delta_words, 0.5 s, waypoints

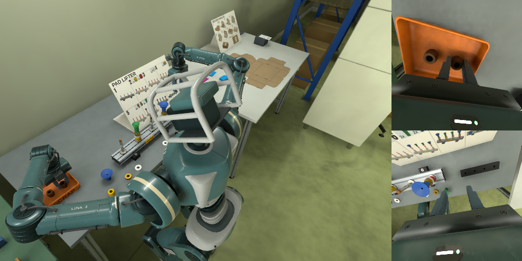R -48 693 1014, 0 100 0, 57 0 82, 46. L -519 890 518, 0 100 1, 58 -1 81, 26. Base. Camera 1734, 5 71 70, 100 -7 0

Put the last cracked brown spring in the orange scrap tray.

R right 0 L down 1 open 15 B500500500
